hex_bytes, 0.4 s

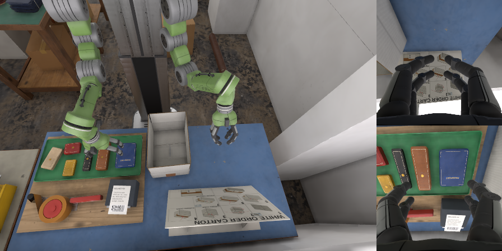R -328 761 271, -1 100 0, 100 1 7, 113, tips 18 -65 147, 18 64 147, -18 65 147, -18 -65 146. L 188 680 303, 13 89 -43, 99 -10 9, 20, tips 18 18 147, 18 -18 146, -18 -18 146, -18 18 146. Base. Camera 1713, 5 88 47, 100 -5 0

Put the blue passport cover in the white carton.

8CCA5BAA3800800800192800800800800800800800800800800800800800800800800800800D74800800800800800800800800800800800800800800800
